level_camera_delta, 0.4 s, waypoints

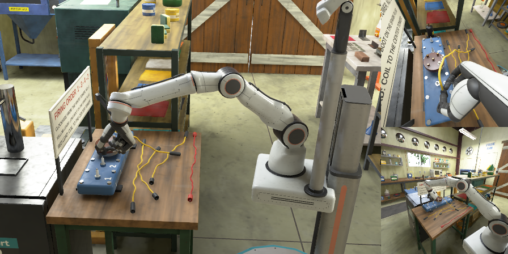R -341 844 1538, -58 81 -7, 48 41 78, 4, tips 25 49 154, 25 84 156, 9 64 89, -15 61 79, -31 60 72. Base. Camera 1007, 1 43 90, 100 -2 0

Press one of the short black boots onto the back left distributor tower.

R461480598534480493496t502517492i503485491m500500500r500500500l501499500
